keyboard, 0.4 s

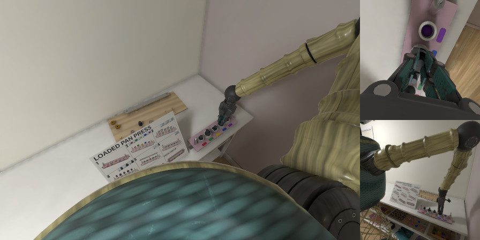R 272 773 556, 0 100 0, 60 0 -80, 14. Base. Head -20 54. Camera 854, 0 81 58, 100 0 0

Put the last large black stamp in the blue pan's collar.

> a1 f3 x5
